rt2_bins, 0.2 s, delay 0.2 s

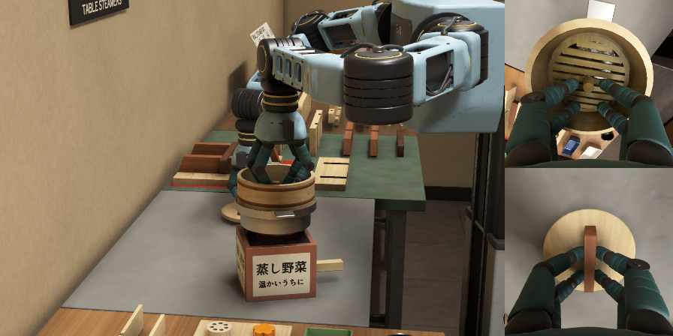R 391 -223 887, 0 0 -100, -84 54 0, 8, tips 19 -11 131, 19 13 131, -19 12 131, -19 -12 130. L 351 174 1045, 1 -1 -100, -96 -29 -1, 25, tips 18 21 131, 19 -20 131, -19 -20 131, -19 20 131. Base. Camera 424 1561 1471, -2 -96 -27, -100 2 -1

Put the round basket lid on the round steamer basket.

0 133 148 157 128 128 128 255 128 128 128 128 128 128 128 128 128 128 128 128 136 140 155 128 128 128 199 128 128 128 128 128 128 128 128 128 128 128 128 128 128 128
